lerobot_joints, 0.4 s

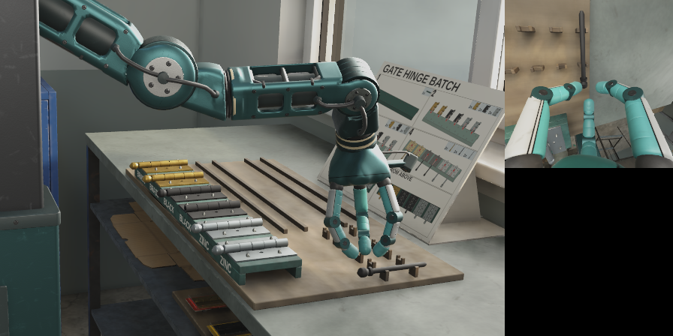R joints 105 53 42 22 -81 100, -73 -574 68, -31 -1 -95, -83 48 26, 26, tips 0 -21 152, 18 11 152, -18 10 152. Torso joints 725. Base. Camera -1002 5 476, 89 -37 -26, -38 -93 5
{"j1.pos": 104.7, "j2.pos": 52.6, "j3.pos": 42.1, "j4.pos": 22.1, "j5.pos": -81.0, "j6.pos": 100.1, "grip.pos": 18, "thumb_x.pos": 0.0, "thumb_y.pos": -21.5, "thumb_z.pos": 152.1, "index_x.pos": 18.4, "index_y.pos": 10.6, "index_z.pos": 152.2, "middle_x.pos": -18.2, "middle_y.pos": 10.5, "middle_z.pos": 152.3, "t1.pos": 724.8, "forward.pos": 0.0, "left.pos": 0.0, "turn_left.pos": 0.0}

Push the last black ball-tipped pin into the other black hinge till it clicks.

{"j1.pos": 104.8, "j2.pos": 53.6, "j3.pos": 33.1, "j4.pos": 22.8, "j5.pos": -73.6, "j6.pos": 96.9, "grip.pos": 18, "thumb_x.pos": 0.0, "thumb_y.pos": -21.6, "thumb_z.pos": 152.1, "index_x.pos": 18.2, "index_y.pos": 10.8, "index_z.pos": 152.3, "middle_x.pos": -19.3, "middle_y.pos": 10.7, "middle_z.pos": 152.6, "t1.pos": 724.8, "forward.pos": 0.0, "left.pos": 0.0, "turn_left.pos": 0.0}
